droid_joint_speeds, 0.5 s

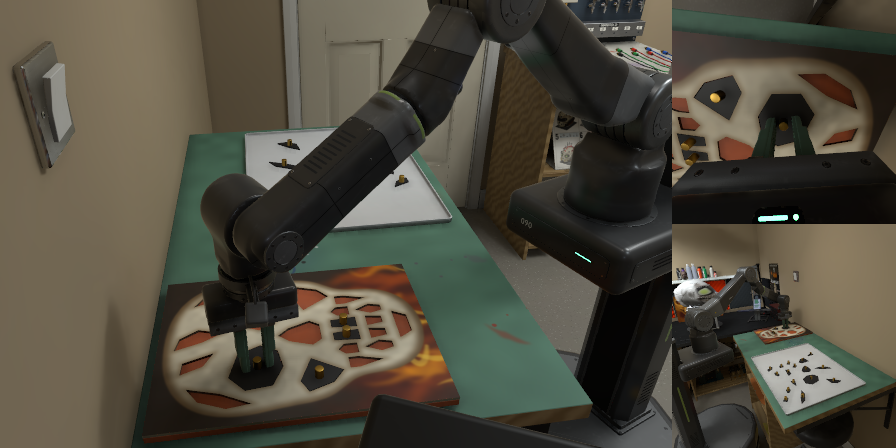R joints -6 68 51 0 61 106, 735 3 30, 0 0 -100, 99 -17 0, 21. Torso joints 465. Base. Camera 911 547 571, -41 -75 -51, -88 48 0

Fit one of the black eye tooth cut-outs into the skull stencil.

[0.00, 0.00, 0.01, 0.00, 0.00, 0.00, 0.84, 0.000, 0.000, 0.000, 0.000]
